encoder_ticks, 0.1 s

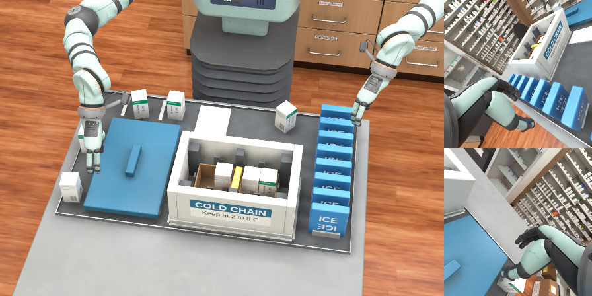R joints 69 52 -44 72 83 -82 49, 660 -283 152, -1 -1 -100, 100 7 -1, 52, tips 13 7 105, 18 71 105, 3 72 105. L joints 31 98 -19 115 113 -65 26, 449 355 201, -1 0 -100, -91 42 0, 48, tips 13 -9 105, 18 -69 106, 4 -70 106. Torso joints 278. Base. Camera 1768 199 1579, -64 -10 -76, -15 99 0
2830,2643,1552,2862,2987,1121,2600,52,13,7,105,18,71,105,3,72,105,2404,3160,1833,3358,3336,1312,2342,48,13,-9,105,18,-69,106,4,-70,106,278,0,0,2048

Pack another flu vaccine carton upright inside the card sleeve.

2805,2660,1580,2787,3002,1178,2472,52,13,7,105,18,72,105,3,72,105,2405,3159,1833,3358,3336,1311,2343,48,13,-9,105,18,-70,106,4,-70,106,278,0,0,2048
